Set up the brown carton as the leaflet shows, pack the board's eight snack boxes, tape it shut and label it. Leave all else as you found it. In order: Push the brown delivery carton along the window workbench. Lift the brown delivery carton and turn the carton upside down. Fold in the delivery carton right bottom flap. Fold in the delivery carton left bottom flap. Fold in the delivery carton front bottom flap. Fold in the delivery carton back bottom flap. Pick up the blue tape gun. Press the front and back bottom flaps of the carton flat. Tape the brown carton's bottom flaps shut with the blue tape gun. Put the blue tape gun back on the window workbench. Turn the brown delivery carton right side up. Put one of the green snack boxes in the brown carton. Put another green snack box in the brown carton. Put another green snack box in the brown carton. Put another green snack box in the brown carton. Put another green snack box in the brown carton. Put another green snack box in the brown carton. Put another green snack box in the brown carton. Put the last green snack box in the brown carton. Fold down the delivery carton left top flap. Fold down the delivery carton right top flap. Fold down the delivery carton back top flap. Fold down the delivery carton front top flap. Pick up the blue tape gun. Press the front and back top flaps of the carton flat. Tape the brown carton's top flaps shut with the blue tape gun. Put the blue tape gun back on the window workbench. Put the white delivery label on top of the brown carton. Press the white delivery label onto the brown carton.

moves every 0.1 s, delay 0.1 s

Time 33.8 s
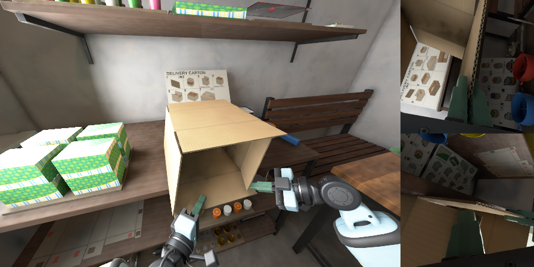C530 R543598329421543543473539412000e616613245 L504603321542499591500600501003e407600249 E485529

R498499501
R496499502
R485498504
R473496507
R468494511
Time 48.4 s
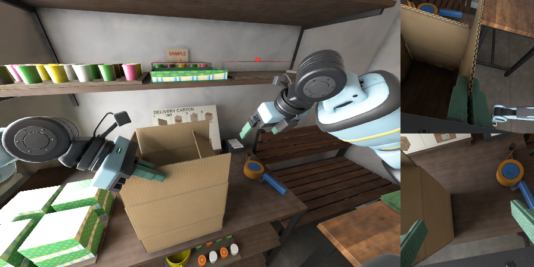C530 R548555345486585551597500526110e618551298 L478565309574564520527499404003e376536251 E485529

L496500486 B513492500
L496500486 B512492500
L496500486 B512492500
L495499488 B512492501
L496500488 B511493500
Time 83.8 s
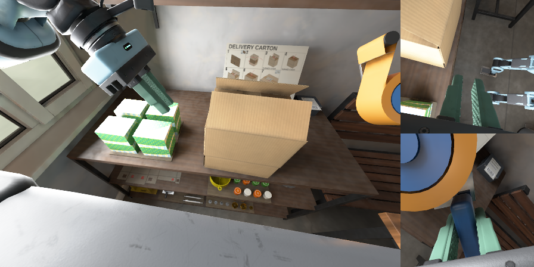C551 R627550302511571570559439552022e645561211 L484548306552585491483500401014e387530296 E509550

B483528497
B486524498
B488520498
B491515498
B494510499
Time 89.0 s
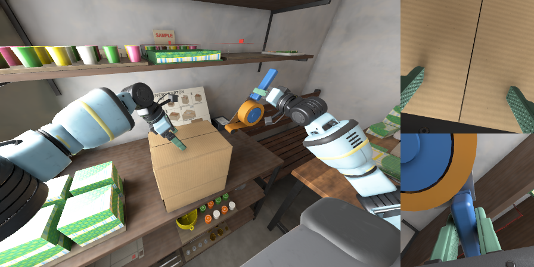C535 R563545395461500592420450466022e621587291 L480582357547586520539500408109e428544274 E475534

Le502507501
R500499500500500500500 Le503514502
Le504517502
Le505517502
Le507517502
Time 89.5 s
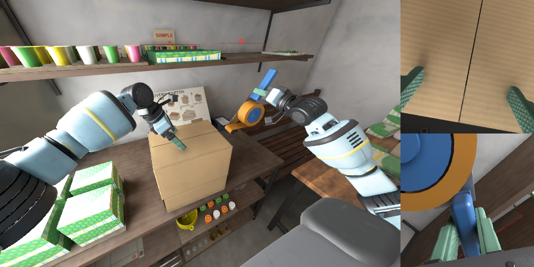C535 R563545395461500592420450467022e621587291 L480582357546586520539500408109e428548275 E475534

Le508517502
Le508516502
L500505501e509516501
Le511515501
Le511514501
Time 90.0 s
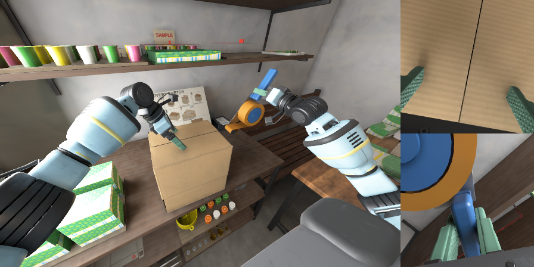C535 R563545395461500592420450467022e621587291 L480582357546586520539501408109e432555275 E475534

Le512513500
Le513513500
Le514512500
Le512510500
hold
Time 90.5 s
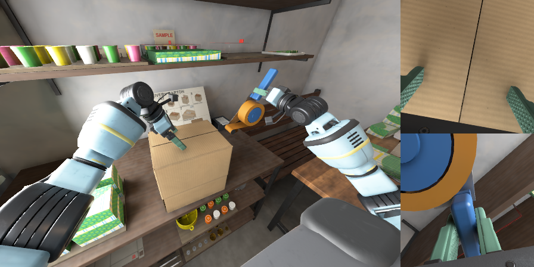C535 R563545395461500592420450466022e621587291 L480582357546586520539501408109e438561275 E475534

hold
R498513501500500502500 L500506500
R497527501499500504500e489524492 L500507500
R495534501499501505500
R494528499499501505500
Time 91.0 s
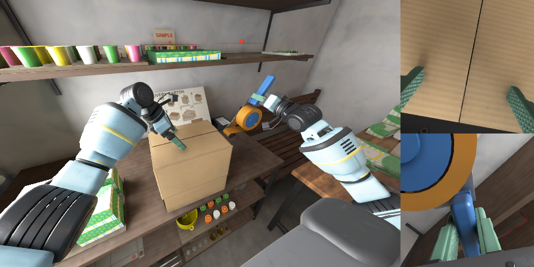C535 R562553395461499592422447467022e619592289 L480582357546586520539501408109e440562276 E475534

R489519497
R485507495
R484500494
R487499495
R493499497
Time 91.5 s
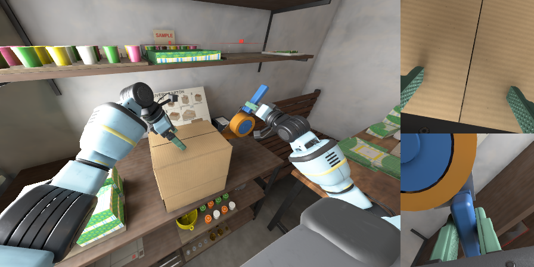C535 R555559393462499593423444468022e613601288 L480582357546586520539501408109e440562276 E475534

hold
R499500500
hold
R499499500
R497495500
R495490499
R494484498e495498509
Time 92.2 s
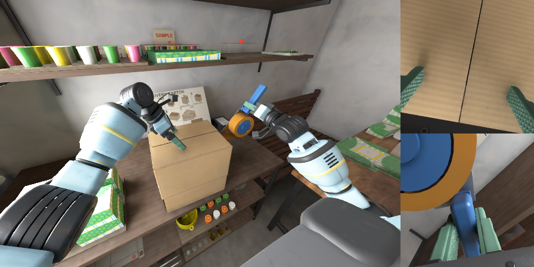C535 R554559392462499593422446468022e612601288 L480582357546586520539501408109e439562276 E475534

R494480498e495496511
R494477498500499502500e497492512
R494476498
R493478498500500501500
R492479497501500499500
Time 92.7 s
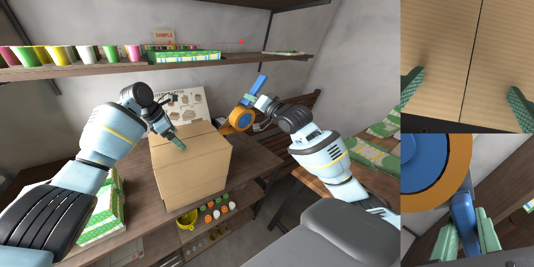C535 R552549391462499593422447467023e612597293 L480582357546586520539501408109e439562276 E475534

R489480495502500497500
R486481494503499495500
R484482494503499493500e496489512
R485484495503500491500
R485485494504500491500
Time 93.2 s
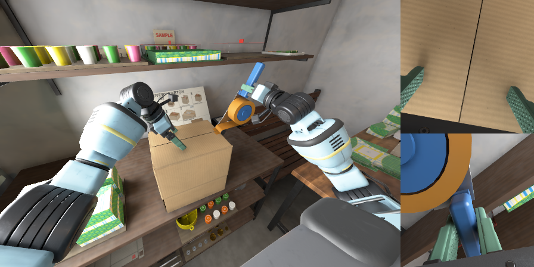C535 R546539389462499592416458465023e611590300 L480582357546586520539501408109e440562276 E475534

R484487494505500491500 L500507500
R484486494505500490500
R484486494505500489500
R483488493505499489500
R482491493505499489500
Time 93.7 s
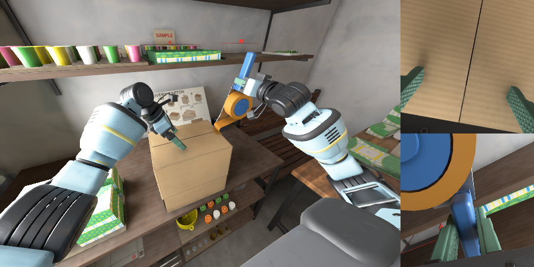C535 R538531385462498592410477463022e609583306 L480582357546586520539501408109e440562276 E475534

R481493492505500490500
R480494492505500490500e486496511
R480495492504500490500e486497511
R480496493504500490500
R480499493504500490500
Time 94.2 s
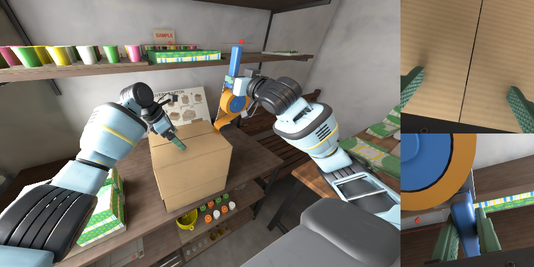C535 R528528381461498592408499461022e604580311 L480582357546586520539501408109e440562276 E475534

R481502493504500491500
R485506494504499493500
R490508496503499495500
R495506498501500497500
hold
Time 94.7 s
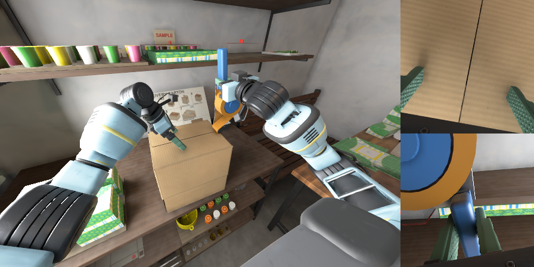C535 R519529377461498592409515461022e599579314 L480582357546586520539501408109e440562276 E475534

hold
hold
R492502498
R483502494
R474502491
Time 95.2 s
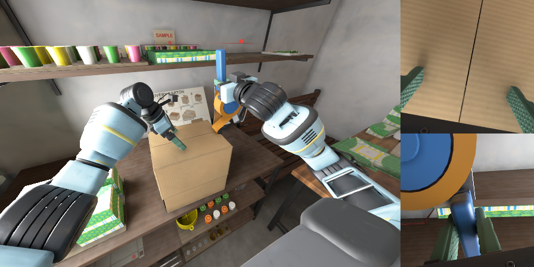C535 R518530376461498592409516462022e598579315 L480582357546586520539500408109e440562276 E475534

R470501489
R468501488
R467501487e464506509
R467501487
R469501488
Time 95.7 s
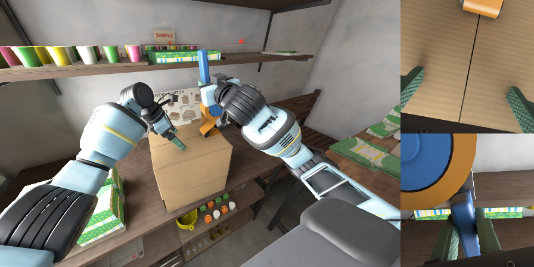C535 R502530370461498592409516462022e582581320 L480582357546586520539500408109e440562276 E475534

R481501493
hold
R500501501
hold
hold
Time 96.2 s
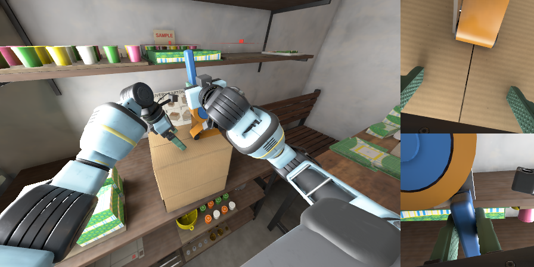C535 R494530367461498592409515462022e573581322 L480582357546586520539500408109e440562276 E475534

Re509489503
Re517478505
Re520472505
R500501502e519471504
Re518471503
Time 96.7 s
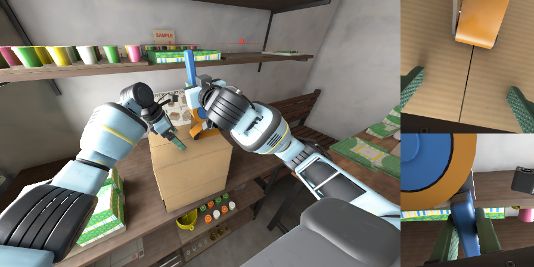C535 R494530367461498592409515462022e579574324 L480582357547586520539500408109e440562276 E475534

Re516472502
Re514472501
Re511476501
R501501501
hold
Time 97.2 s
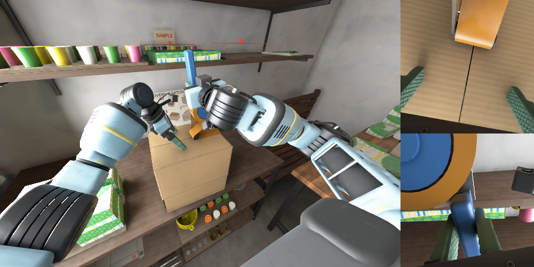C535 R494530367461498592409515462022e587559325 L480582357547586520539500408109e440562276 E475534

hold
L498492495503495503460e484507496
L496481489507489505460e474514494
L495482483510486506460
L494491480510484506460
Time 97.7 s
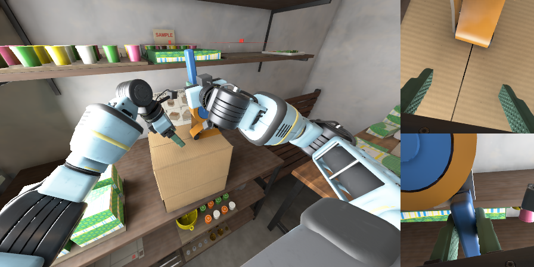C535 R494529366461498592409515461022e587559324 L479577353540587530548509413080e434565274 E475534

L494496479511482506460
R500501501 L493496476513479507460
L491495472515477508460
L491494470516476509471
L491494471516476508500
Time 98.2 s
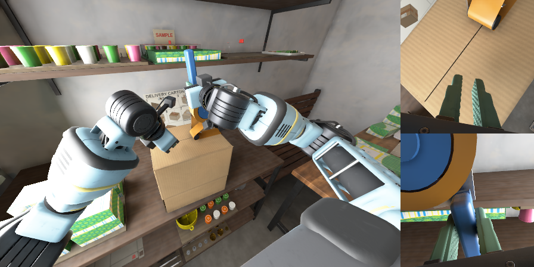C535 R494530367461498592409515462022e587559325 L475574340511578561574535442008e424578268 E475534

L494495473519477505500
L498496476522479501500
L503497483524485495500
L508499491526492490500e499528485
L512501499526498487500e497532480
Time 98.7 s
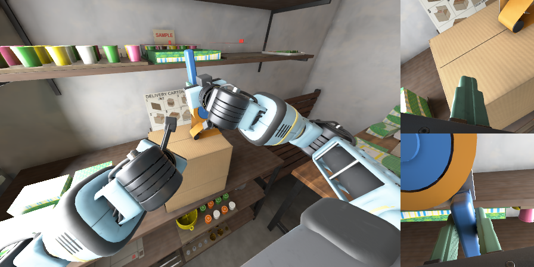C535 R494530367461498592409515462022e587559325 L474572328484549586587548489000e422586264 E475534

L515502504526503485500
L517502508526506484500
L517503509525508484500
L517502508525508484500e496525475
L516502507526508484500e500524476
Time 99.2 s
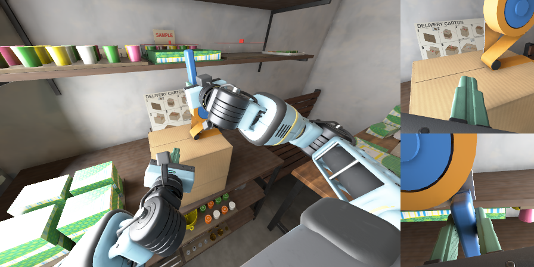C535 R494530367461498592409515462022e587559325 L483573330499507600597523499000e419603252 E475534

L517502507526508484500e507525477
L516505507523508486500e514523481
L516510508516506491500e515515489
L513515510508503496500
L511514510
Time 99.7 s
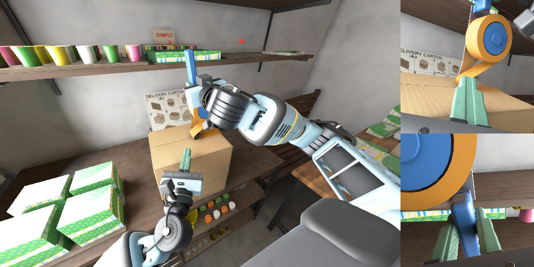C535 R494530367461498592409515462022e587559325 L491576334509468594600501491000e424614242 E475534

L508513509
L504507505
hold
hold
R486502495502500496500 L501506502
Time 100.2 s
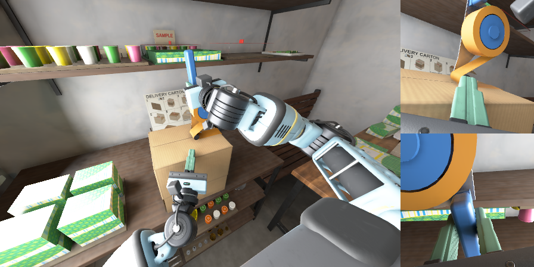C535 R494530367461498592409515462022e587559325 L494579336509466594600501491000e428615242 E475534

R473503489503500492500
R465504486503500490500
R465505486503500491500 L500505501499500499500
R465505486503500492500
R466505487503500492500
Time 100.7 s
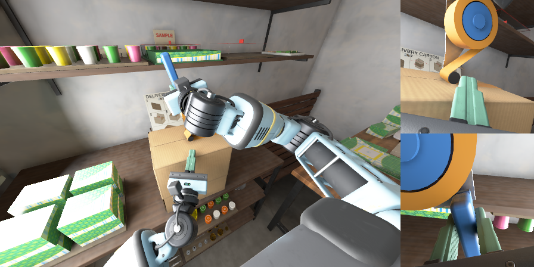C535 R480530361461498592412532464022e574557328 L494579337509466594600500491000e428615242 E475534

R465506487503499492500
R466507486503499493500
R466508486502500493500
R466509486502500493500
R466509486502500494500
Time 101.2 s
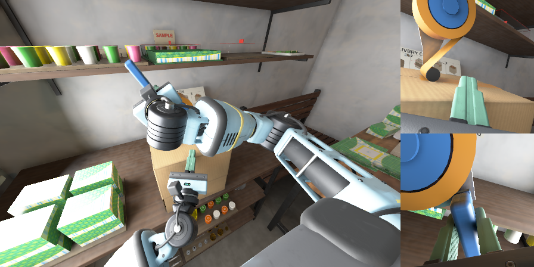C535 R462533353461498592419549467022e555554329 L494579337509466594600500491000e428615242 E475534

R466509486502500495500
R466509486501499495500
R466509487501499494500
R466509487502500494500
R466508486502500495500
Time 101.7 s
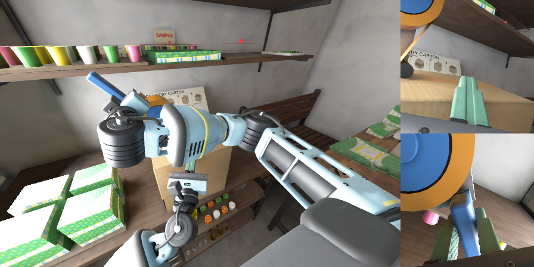C535 R444536346460498592428562470022e538551326 L494579336509466594600500491000e428615242 E475534

R468508486502500495500
R471508487502500495500
R474508489502499495500
R475508490501499495500
R476508490502500495500
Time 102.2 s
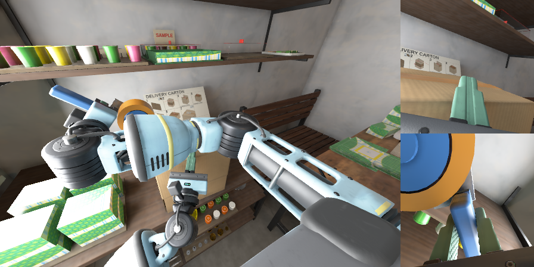C535 R428541339460498592437573474022e523549319 L494579336509466594600500491000e428615242 E475534

R476508490502500495500
R477508491502500495500
R479509491502500494500
R481510492504500492500
R482512492505500491500
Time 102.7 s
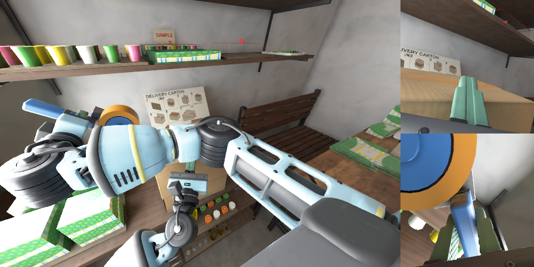C535 R416545334460499592445580477022e511549312 L494579336509466594600500491000e428615242 E475534

R485516494504500490500
R488518495504500490500
R495516498503500492500
R502511501503499494500
R508506504
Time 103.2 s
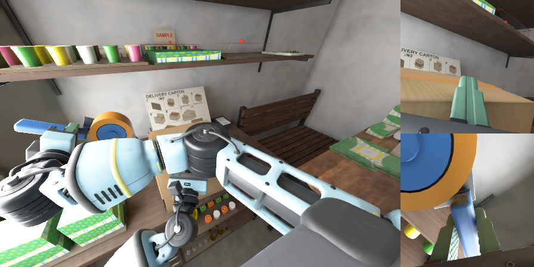C535 R410554331460499592458589482022e505550307 L494579336509466594600500491000e429615242 E475534

R510502505
R507500503500501499500
R504500503
hold
hold
R503507502
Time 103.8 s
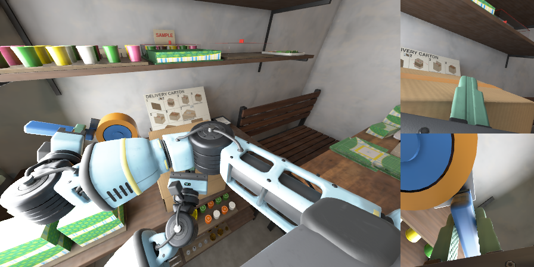C535 R413555332460499592458589482022e508551309 L495579336509466594600500491000e429615242 E475534

R504514503
R505519504
R506521504
R506521503
R508517504501500499500
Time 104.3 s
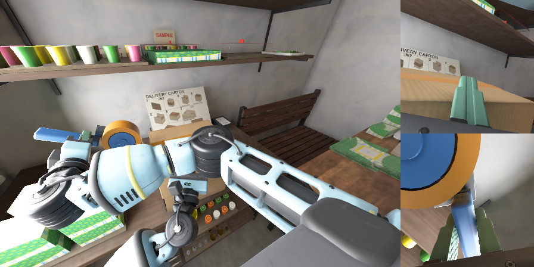C535 R414562333460499592457589482022e508555310 L495579336509466594600500490000e429615242 E475534

R514501507498500505500
R520486510495501511500
R524478511494501514500e520494515
R524478511494500515500e521495515
R523477511494500515500
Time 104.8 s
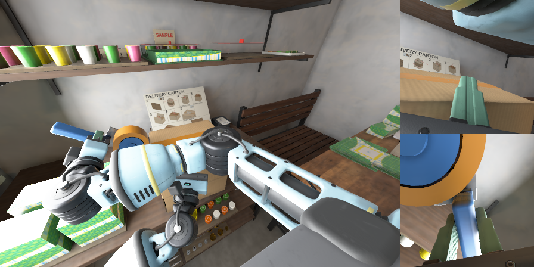C535 R421561336460499592443578476023e515557315 L495579336509466594600500490000e428615242 E475534

R521478510495500514500
R514486507497501509500 L498503501
hold
hold
hold
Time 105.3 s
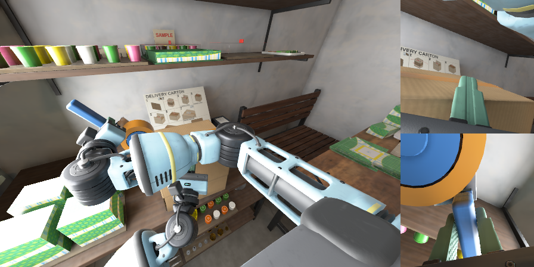C535 R429553339460498592427562470023e523557319 L495579336509466594600500490000e428615242 E475534

R489492496500500499500
R479482492500500500500
R486466493498500505500
R502457500496500509500
R516452506496500511500
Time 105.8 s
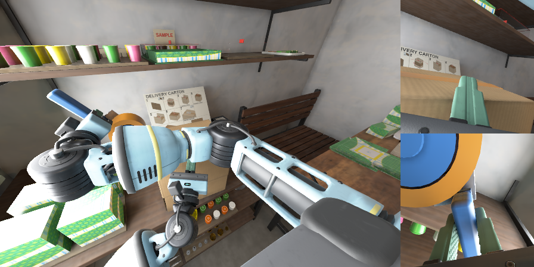C535 R425543337461499592424557468023e517553316 L495579336509466594600500490000e429615242 E475534

R524454510496500512500 L499502500
R533465513495500514500 L500497498
R542478515494500515500 L499491496498499500500
R548490516494500516500 L493487491496496499500
R551497516494500516500 L485489488493493498500e497500498
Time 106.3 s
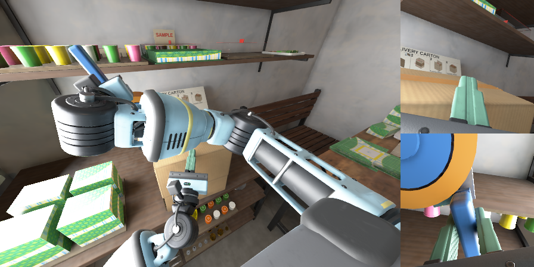C535 R442525343461499592413532463022e528549322 L494577335508468595600500492000e428615242 E475534

R551502516494500515500 L476496485489490497500e497502495
R551502516494500515500 L470501483487488497500e499505493
R551503517494501515500 L469504482485487497500e502506492
R551502517494501515500 L469503482485487497500e504505494
R551501516494500515500 L469502482486487497500e506504496
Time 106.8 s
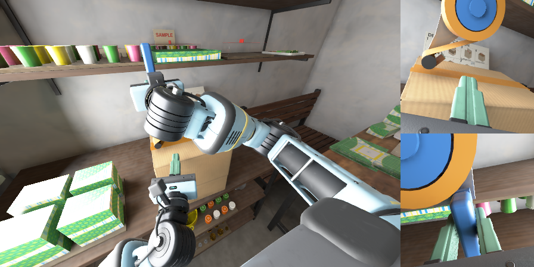C535 R469526352461499592408500461022e552559328 L480576326487490599599495512000e427617239 E475534

R551504516493500515500 L468503482486487497500e507504498
R551504516492501516500 L467502482486487496500e508503500
R552504516491502517500 L467503481486487496500e508501501
R552506515488504518500 L465502481485489497500e504499502
R551509515485505519500 L463501483485492497500e498498503
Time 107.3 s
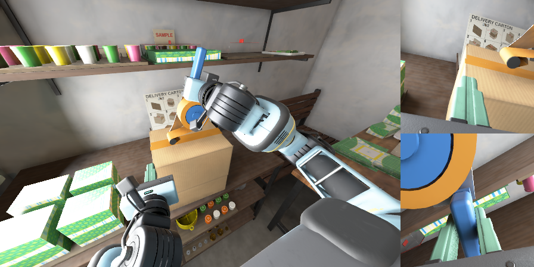C535 R497528360463502593413466465022e578568325 L463577317466517593594496535000e430619238 E475534

R547513513482506520500 L459499486485498498500e488496501
R543516511479507520500 L457497490485504498500e478495499
R536516507478508518500 L456495496487512499500
R529518505477509516500 L457494500489518499500
R525517504478508516500 L458492502491522499500e468493489
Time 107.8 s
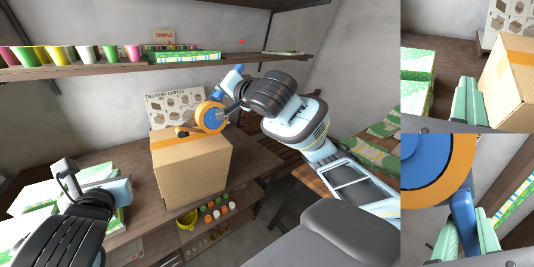C535 R520536366469524592429430495022e594573319 L440576312474541587596502528000e421616237 E475534

R524516503479507515500 L460492504491523499500e470491490
R525517503478508515500 L461493504491524499500e467485492
R527516503477508516500 L459491504491526498500e463479495
R526519503476508517500e516501492 L464492502493523498500
R527518502476508517500e528491487 L481494500497513499500
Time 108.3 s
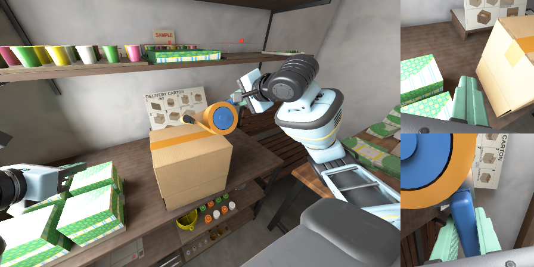C535 R534545368470552580453419535022e598576316 L418572314513556582599501483000e403609233 E475534

R524514501479507515500e526490488 L496498499
R515507500488504509500
hold
hold
hold
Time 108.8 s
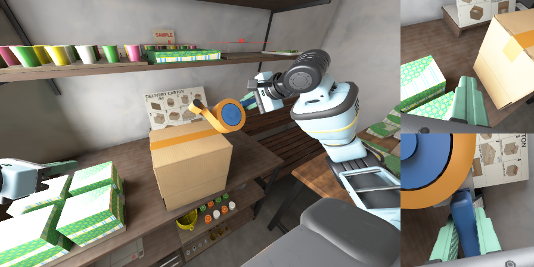C535 R542550368466564569470423557022e607573311 L415571314519557580597500476000e399606232 E475534

hold
R500499499499500502500
R500499500 L501500500
R501499500 L501500500
hold
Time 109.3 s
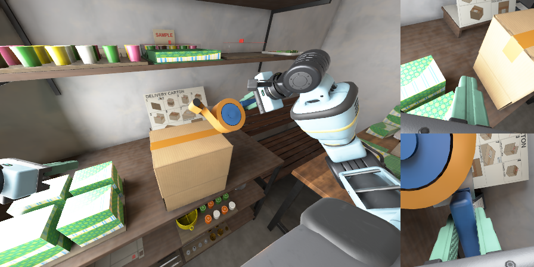C535 R542550368466564569471423557022e607573311 L416571314519557580597500476000e399606232 E475534

hold
hold
B501499500
B503495500
B507489501
R501500501 B512483502
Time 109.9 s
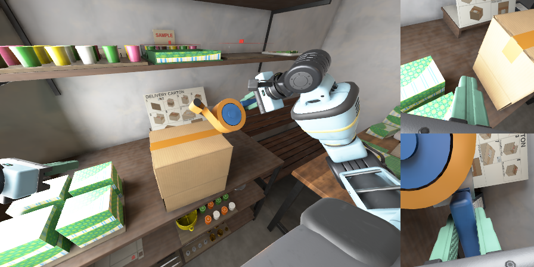C535 R542550368466564569471423557022e607573311 L416571314519557580597500476000e399606233 E475534

B516477503
B519473503
B521469503
B523467503
B524465504
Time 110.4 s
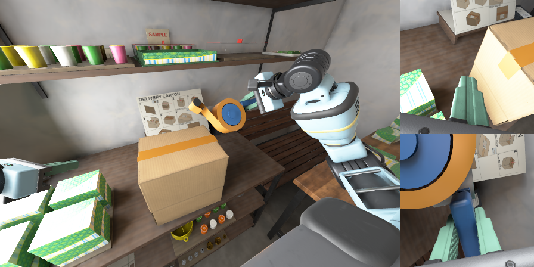C535 R542550368466564569471423557022e606573310 L416571314519557580597500476000e398606231 E475534

B524465504
B524465504
B522468504
B520471503
B517475502
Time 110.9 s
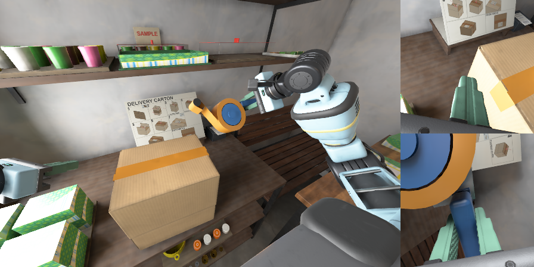C535 R542550368466564569471423557022e606573309 L416571314519557580597500476000e398606231 E475534

B514480502
B510485502
B506491501
hold
hold
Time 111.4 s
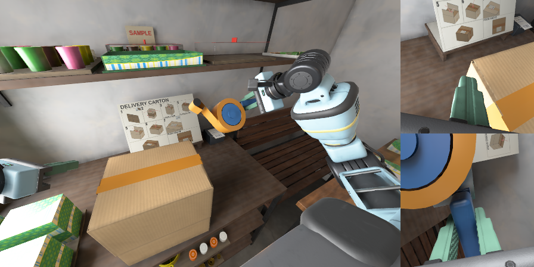C535 R542551368466564569471423557022e607573311 L416571314519557580597500476000e399606232 E475534

hold
hold
hold
hold
hold
